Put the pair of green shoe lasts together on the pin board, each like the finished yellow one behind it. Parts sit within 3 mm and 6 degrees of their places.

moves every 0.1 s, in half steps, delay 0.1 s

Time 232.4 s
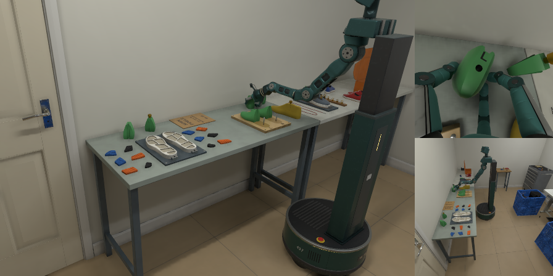C524 R593682816489570570599501515040t500440652i511506652m489506651e662636730

Rt500523498i484489489m515490490
Rt500524498i486490490m513491491
Ri487490490m512491491
Ri487490490m512490491
Ri487489490m512490491
Ri488489490m511490491
R498502499i488488490m511489491
R498486499i488488490m511489491
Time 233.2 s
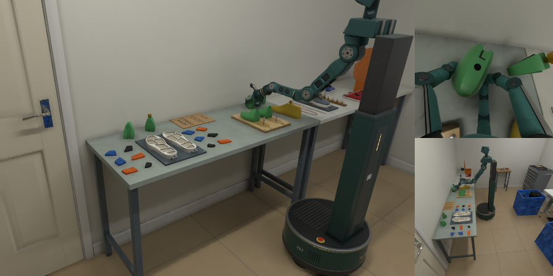C524 R593682816489570570599501515037t500439652i508505651m492505650e662636731

R499464498i489488491m510489492
R499432490500498500500i490487491m509488492
R503410476500496500500i490487491m509488492
R506392450500492500500i490487491m508488492
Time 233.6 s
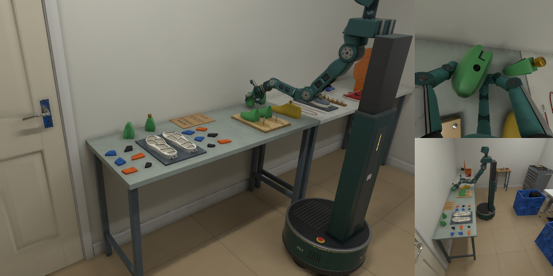C524 R593668813487571569598500518037t500439652i508505650m492505650e663637729

R509386426500488500500i491486491m508488492
R509392407500486500500i491486491m508487492
R510402397500484500500i491486491m507487493
R511416386500482500500i492486492m507487493
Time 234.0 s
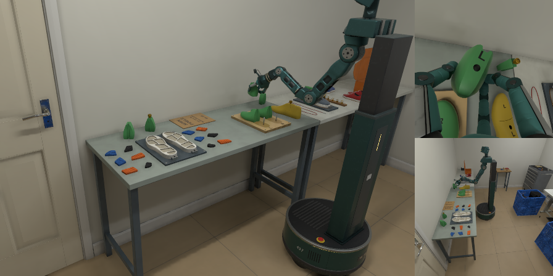C524 R595649796481571568596500527037t500439652i508505650m492505650e665641723

R513428377500480500500i492486492m506487493
R514450368500478500500i492486492m506487493
R513472364500478500500i493486492m506487494
R514502360500478500500i493485492m505487494
